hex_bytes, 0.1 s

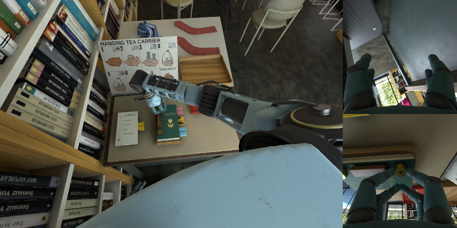R -50 652 406, 34 94 1, -3 0 100, 18, tips 19 -16 130, 19 19 131, -19 5 127, -19 -5 127. L -136 881 11, 52 66 54, -30 -46 84, 112, tips 19 66 131, 19 -66 131, -19 -66 131, -19 66 131. Base. Head -27 60. Camera 1530, 0 87 50, 100 0 0

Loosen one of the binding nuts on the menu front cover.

7F981F7F576F801671F8C8007D981A8008338408008338338007CD833800800800800800800000800800800800800800800800800800800800800800800800800
